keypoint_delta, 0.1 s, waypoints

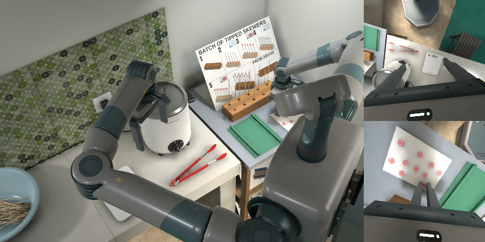R 327 1497 1401, 0 100 0, -61 0 -79, 15. L -182 1107 971, 0 100 0, -53 0 -85, 128. Base. Camera 1518, -6 74 68, 100 8 0

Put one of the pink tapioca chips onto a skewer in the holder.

R501493501496500497501500504 L500500500500500500500500500 B500500500
